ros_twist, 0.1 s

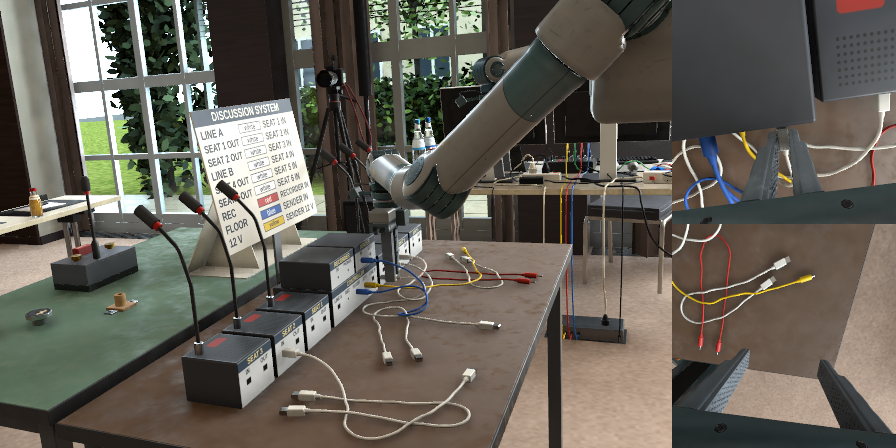R 381 -463 238, -10 0 -99, 0 -100 0, 90. L 577 -110 48, -1 0 -100, 0 -100 0, 14. Base. Camera 46 1338 516, 41 -89 -21, -91 -40 -8

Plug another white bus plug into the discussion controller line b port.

right_twist: {linear: {x: 0.000, y: 0.000, z: 0.000}, angular: {x: 0.00, y: 0.00, z: 0.00}}
right_gripper: {position: 0.090}
left_twist: {linear: {x: 0.006, y: -0.001, z: -0.001}, angular: {x: 0.00, y: 0.00, z: 0.00}}
left_gripper: {position: 0.000}
cmd_vel: {linear: {x: 0.000, y: 0.000}, angular: {z: 0.00}}
